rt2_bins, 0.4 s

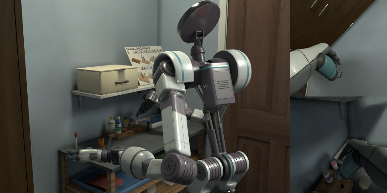R 856 -56 120, 52 36 -77, 59 -81 1, 26, tips 21 26 153, 22 90 154, 9 54 93. L 332 614 98, 91 38 -18, 37 -93 -9, 22, tips 21 -37 154, 30 -80 155, 6 -79 155. Base. Camera -1296 1068 718, 86 -47 -19, -48 -88 0

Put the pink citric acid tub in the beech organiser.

0 145 114 122 128 127 148 198 128 128 128 128 128 128 128 128 128 128 128 128 128 128 128 208 128 128 128 128 128 128 128 128 128 128 128 128
